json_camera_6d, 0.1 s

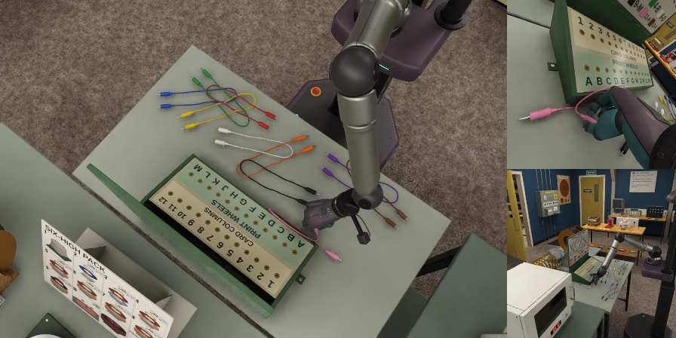R 181 171 1374, 1 37 93, -99 15 -5, 1, tips 15 35 124, 16 58 125, 6 44 74, -10 40 65, -21 39 59. Base. Camera 2192, -1 -32 -95
{"arm": {"position": [0.181, 0.171, 1.374], "rotation": [0.159, 0.918, -0.362, -0.987, 0.152, -0.049], "gripper": 0.001, "thumb": [0.015, 0.035, 0.124], "index": [0.016, 0.058, 0.125], "middle": [0.006, 0.044, 0.074], "ring": [-0.010, 0.040, 0.065], "little": [-0.021, 0.039, 0.059]}, "base": [0.000, 0.000, 0.000]}

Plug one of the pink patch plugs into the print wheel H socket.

{"arm": {"position": [0.182, 0.171, 1.375], "rotation": [0.160, 0.918, -0.362, -0.987, 0.153, -0.048], "gripper": 0.000, "thumb": [0.017, 0.053, 0.117], "index": [0.019, 0.041, 0.119], "middle": [0.006, 0.044, 0.071], "ring": [-0.010, 0.040, 0.063], "little": [-0.020, 0.039, 0.056]}, "base": [0.000, 0.000, 0.000]}
